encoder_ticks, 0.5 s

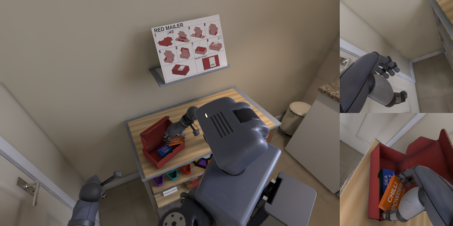R joints 22 40 -22 134 54 -89 -5, 421 -157 113, 9 -7 -99, 58 81 -1, 80, tips 16 3 124, 20 99 126, 4 97 125, -12 94 122, -28 103 103. L joints 70 79 -70 128 62 -65 44, 471 293 165, 0 0 -100, -99 17 0, 46, tips 15 -17 124, 21 -78 125, 4 -77 125, -13 -78 122, -27 -80 109. Torso joints 728. Base. Camera -21 311 940, 51 -52 -69, -75 -66 -7
2300,2499,1803,3568,2660,1034,1988,80,16,3,124,20,99,126,4,97,125,-12,94,122,-28,103,103,2844,2943,1253,3506,2757,1313,2549,46,15,-17,124,21,-78,125,4,-77,125,-13,-78,122,-27,-80,109,728,0,0,2048

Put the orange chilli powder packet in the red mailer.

2337,2390,1677,3455,2512,1080,2004,65,15,17,124,20,94,127,4,90,125,-12,92,122,-28,103,103,2845,2943,1253,3507,2758,1313,2550,46,15,-17,124,21,-77,125,4,-77,125,-13,-78,122,-27,-80,109,728,0,0,2048
